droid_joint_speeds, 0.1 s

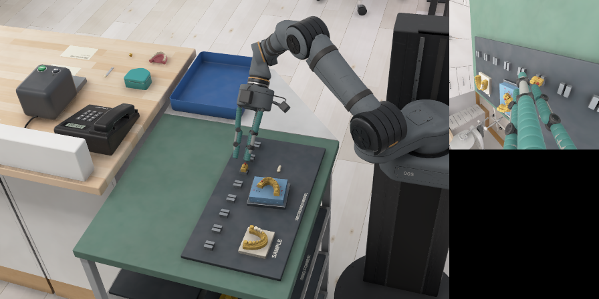R joints 44 83 56 78 10 90 -132, 108 -481 80, 69 -5 -72, -49 -77 -41, 28. Torso joints 776. Base. Camera 1315 -8 1255, -69 -30 -66, -33 94 -9

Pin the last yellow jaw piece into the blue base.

[-0.53, 0.16, -0.34, 0.11, -0.18, -0.69, -0.46, 0.78, 0.000, 0.000, 0.000, 0.00]
